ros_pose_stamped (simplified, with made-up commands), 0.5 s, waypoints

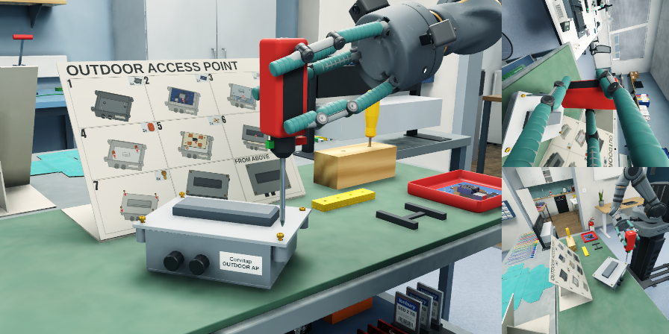R 368 319 256, 16 94 -29, -45 33 83, 60. Camera -75 696 314, 77 -59 -24, -60 -80 1
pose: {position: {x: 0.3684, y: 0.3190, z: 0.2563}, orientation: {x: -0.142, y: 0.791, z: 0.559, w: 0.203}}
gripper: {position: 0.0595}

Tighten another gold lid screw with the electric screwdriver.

pose: {position: {x: 0.3709, y: 0.3180, z: 0.2502}, orientation: {x: -0.143, y: 0.791, z: 0.559, w: 0.204}}
gripper: {position: 0.0453}
